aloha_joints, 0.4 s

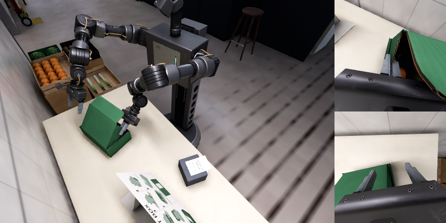R joints 115 19 -118 84 -60 1 -26, 695 -179 208, 47 2 -88, 4 -100 0, 80. L joints 108 -5 -130 110 -76 -47 38, 605 75 115, 84 5 -54, 7 -100 2, 3. Torso joints 695. Base. Camera 849 628 921, -50 -43 -75, -66 75 1
[1.880, -0.095, -2.266, 1.925, -1.318, -0.816, 0.662, 0.03, 2.012, 0.331, -2.052, 1.463, -1.049, 0.013, -0.462, 0.73, 0.695, 0.000, 0.000, 0.000]

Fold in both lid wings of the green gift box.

[1.880, -0.101, -2.268, 1.933, -1.330, -0.817, 0.679, 0.13, 1.869, 0.056, -2.060, 1.145, -1.026, 0.032, -0.460, 0.73, 0.695, 0.000, 0.000, 0.000]
